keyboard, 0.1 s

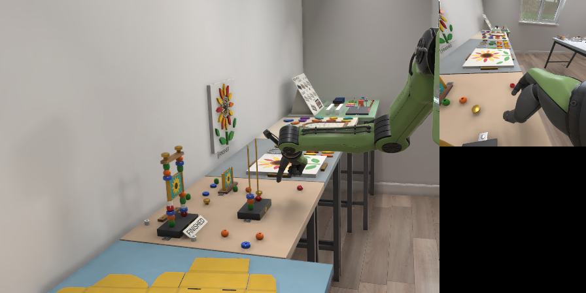R 192 464 1515, -33 87 36, 71 -2 70, 27, tips 15 18 125, 15 76 126, 6 44 74, -10 40 66. Base. Camera 554, -1 22 97, 100 6 0

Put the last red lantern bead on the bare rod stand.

> d12 f2 w15 e4
